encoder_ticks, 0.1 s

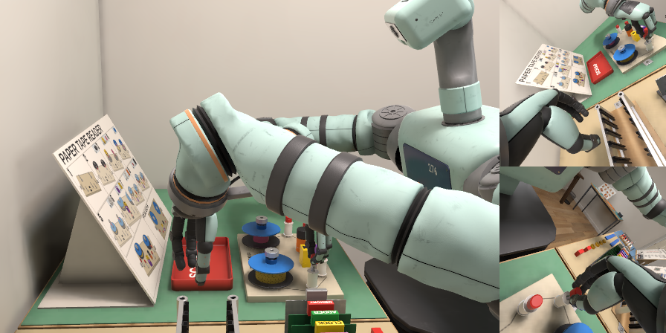R joints 87 47 -63 128 111 -71 12, 339 21 79, 0 0 -100, -27 96 0, 8, tips 12 27 104, 20 48 106, 5 48 106. L joints 80 81 -46 97 141 -86 -10, 545 251 171, 0 0 -100, -35 94 0, 33, tips 13 -17 104, 18 -62 105, 3 -62 105. Torso joints 144. Base. Camera 530 802 438, -9 -97 -25, -100 8 3
3040,2581,1335,3507,3309,1241,2181,8,12,27,104,20,48,106,5,48,106,2957,2965,1522,3148,3648,1074,1939,33,13,-17,104,18,-62,105,3,-62,105,144,0,0,2048

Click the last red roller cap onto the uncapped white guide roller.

3039,2585,1337,3508,3312,1241,2178,0,13,35,102,19,43,104,5,45,104,2957,2965,1522,3148,3648,1074,1939,33,13,-17,104,18,-62,105,3,-63,105,144,0,0,2048
